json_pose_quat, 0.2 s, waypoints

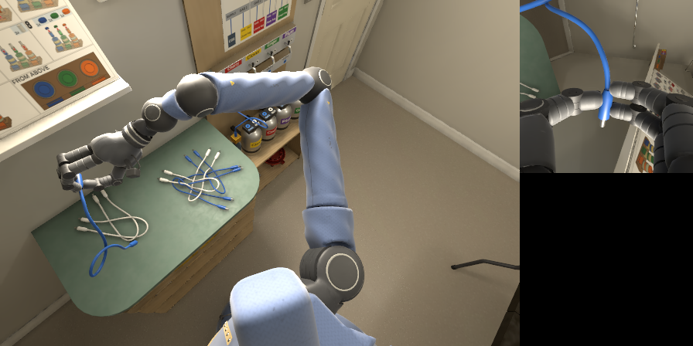R 624 103 1379, 18 89 -43, 9 42 90, 7, tips 0 -16 158, 15 13 160, -15 14 160. Base. Camera 155 -6 1950, 32 -36 -88, -69 -72 5
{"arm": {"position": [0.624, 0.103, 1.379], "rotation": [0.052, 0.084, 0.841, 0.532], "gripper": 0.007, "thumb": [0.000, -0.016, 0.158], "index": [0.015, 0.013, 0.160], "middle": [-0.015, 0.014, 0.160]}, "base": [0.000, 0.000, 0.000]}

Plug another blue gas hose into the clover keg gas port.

{"arm": {"position": [0.625, 0.097, 1.380], "rotation": [0.051, 0.085, 0.840, 0.533], "gripper": 0.000, "thumb": [0.000, -0.003, 0.151], "index": [0.015, 0.002, 0.154], "middle": [-0.015, 0.002, 0.154]}, "base": [0.001, -0.031, 0.000]}
